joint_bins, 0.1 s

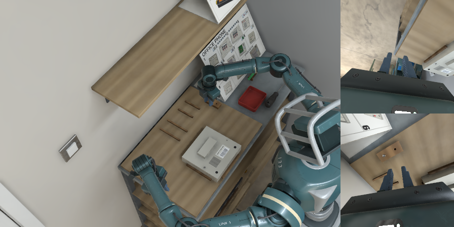R joints 101 25 -110 66 105 -81 -36, 581 -178 93, 1 -1 -100, -96 27 -1, 24. L joints 103 52 -101 78 -70 107 37, 461 336 148, -33 -6 -94, 16 -99 0, 30. Torso joints 367. Base. Camera -26 770 1639, 38 -42 -82, -81 -59 -8

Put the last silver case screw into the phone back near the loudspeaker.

125 128 128 118 127 128 94 55 128 128 128 128 128 128 128 70 128 128 128 128
